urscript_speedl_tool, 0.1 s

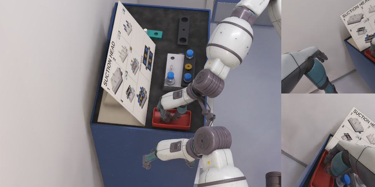R 95 1489 862, -3 100 1, -99 -3 11, 7, tips 21 43 153, 34 71 155, 8 71 155. L 75 1349 602, 0 100 0, 100 0 -8, 119, tips 22 14 152, 30 -130 154, 6 -130 154. Base. Camera 2489, -1 84 55, 100 2 0

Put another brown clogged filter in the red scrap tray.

speedl(in_tool([0.000, 0.000, 0.000, 0.00, 0.00, 0.00]), a=5) # right
rq_move(237) # right
set_thumb([-0.002, -0.012, 0.003]) # right
set_index([0.000, 0.000, 0.000]) # right
set_middle([0.000, 0.000, 0.000]) # right
speedl(in_tool([0.000, 0.000, 0.000, 0.00, 0.00, 0.00]), a=5) # left
rq_move(0) # left
set_thumb([0.000, 0.000, 0.000]) # left
set_index([0.000, 0.000, 0.000]) # left
set_middle([0.000, 0.000, 0.000]) # left
set_base([0.000, 0.000, 0.00])
